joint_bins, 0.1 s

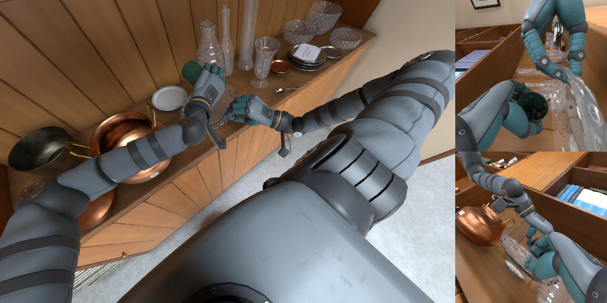R joints 9 97 -68 112 60 67 -6, 366 -270 894, 77 44 -46, 30 38 88, 0, tips 17 40 122, 20 57 124, 7 51 125, -12 52 122, -27 54 109. L joints 73 -3 -93 94 -10 -51 34, 465 -253 956, 86 -22 -45, 1 91 -42, 59, tips 15 -11 124, 21 -85 125, 4 -86 125, -12 -83 122, -28 -82 109. Torso joints 660. Camera 105 -45 1283, 37 -30 -88, -63 -77 0

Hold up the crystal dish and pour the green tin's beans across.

128 128 128 128 128 128 128 0 128 128 128 128 128 128 128 128 128 128 128 128 128 128 128 124 131 127 132 117 127 128 116 128 128 128 128 128 128 128 128 128 128 128 128 128 128 128 128
